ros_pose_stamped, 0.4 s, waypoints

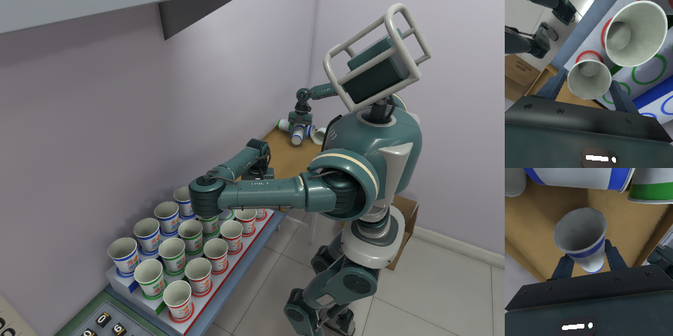R 415 -425 907, -5 28 -96, -98 -18 0, 52. L 341 102 952, -1 0 -100, 86 50 -1, 82. Base. Camera -64 815 1703, 41 -69 -60, -86 -51 -1
right_pose: {position: {x: 0.4145, y: -0.4247, z: 0.9073}, orientation: {x: -0.762, y: 0.632, z: 0.110, w: 0.091}}
right_gripper: {position: 0.0524}
left_pose: {position: {x: 0.3410, y: 0.1023, z: 0.9517}, orientation: {x: -0.499, y: -0.867, z: 0.001, w: 0.006}}
left_gripper: {position: 0.0819}
base: {forward: 0.0000, left: 0.0000, turn_left: 0.000}

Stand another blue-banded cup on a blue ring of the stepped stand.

right_pose: {position: {x: 0.4086, y: -0.3854, z: 0.9658}, orientation: {x: -0.880, y: 0.442, z: 0.124, w: 0.123}}
right_gripper: {position: 0.0505}
left_pose: {position: {x: 0.3416, y: 0.0954, z: 0.9882}, orientation: {x: -0.499, y: -0.866, z: 0.010, w: -0.005}}
